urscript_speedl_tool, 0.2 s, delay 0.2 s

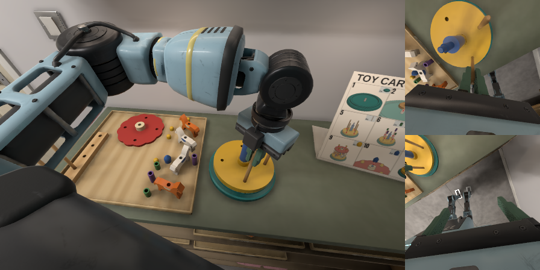R 304 126 6, 0 100 0, 92 0 -39, 110. L 125 330 239, 0 100 1, 61 0 -79, 9. Base. Head 23 46. Camera 490, 0 72 70, 100 0 0

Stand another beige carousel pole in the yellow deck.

speedl(in_tool([0.000, 0.000, 0.000, 0.00, 0.00, 0.00]), a=5) # right
rq_move(0) # right
speedl(in_tool([0.000, 0.000, 0.021, 0.00, 0.00, 0.00]), a=5) # left
rq_move(255) # left
set_base([0.000, 0.000, 0.00])
set_head([0.00, 0.00])
